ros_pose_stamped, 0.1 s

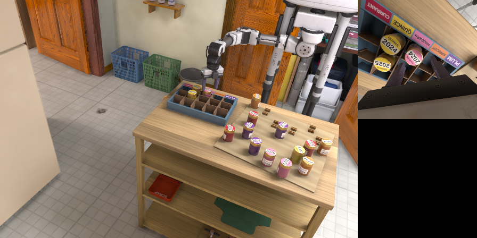R 623 -417 949, 0 0 -100, -71 71 0, 66. Base. Camera 1989 -33 1783, -74 -30 -60, -42 91 6
pose: {position: {x: 0.6235, y: -0.4167, z: 0.9492}, orientation: {x: 0.383, y: -0.924, z: 0.001, w: 0.001}}
gripper: {position: 0.0662}
base: {forward: 0.0000, left: 0.0000, turn_left: 0.000}

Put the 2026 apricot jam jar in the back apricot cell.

pose: {position: {x: 0.6342, y: -0.3691, z: 0.9601}, orientation: {x: 0.383, y: -0.924, z: 0.001, w: 0.001}}
base: {forward: 0.0000, left: -0.0001, turn_left: 0.000}
